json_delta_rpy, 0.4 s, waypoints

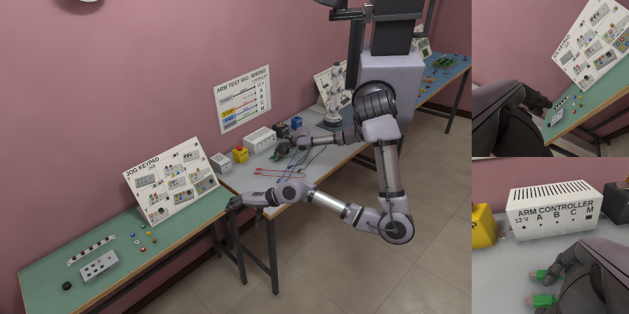R 451 -310 26, 43 42 -80, 49 -85 -18, 15, tips 15 25 124, 22 67 125, 5 44 74, -11 40 66, -27 38 59. L 442 383 264, 43 27 -86, -89 26 -37, 96, tips 15 12 123, 26 -105 124, 5 -106 125, -16 -106 122, -40 -102 103. Base. Camera 161 1093 1067, 30 -76 -58, -95 -28 -12

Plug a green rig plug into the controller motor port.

{"right": {"position": {"x": 0.0, "y": 0.0, "z": -12.0}, "rotation": {"roll": 0.0, "pitch": 0.0, "yaw": -0.1}, "thumb": {"thumb_x": 0.6, "thumb_y": -1.1, "thumb_z": 0.3}, "index": {"index_x": 0.0, "index_y": -0.1, "index_z": 0.4}, "middle": {"middle_x": 0.0, "middle_y": -0.3, "middle_z": 0.5}, "ring": {"ring_x": 0.0, "ring_y": 0.0, "ring_z": 0.5}, "little": {"little_x": 0.0, "little_y": 0.0, "little_z": 0.1}}, "left": {"position": {"x": -0.2, "y": -0.3, "z": 0.0}}, "base": {"forward": -0.2, "left": 0.0, "turn_left": 0.0}}
